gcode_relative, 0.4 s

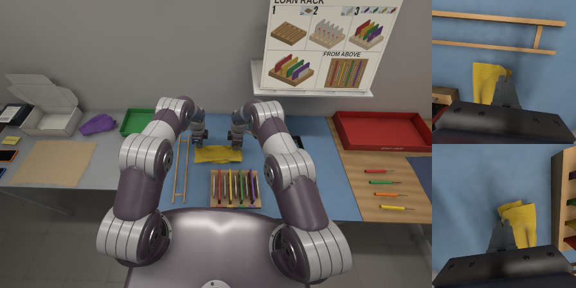R 533 -53 844, -5 0 -100, -100 0 5, 3. L 529 132 846, -6 0 -100, 100 -1 -6, 2. Base. Head 5 57. Camera 14 6 1678, 54 4 -84, 8 -100 0

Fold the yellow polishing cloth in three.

T1 G91 G1 X1.0 Y0.3 Z-9.1 A0.0 B0.0 C0.0 S0.5
T2 G91 G1 X-0.7 Y0.2 Z-12.7 A0.2 B-2.1 C0.0 S15.9
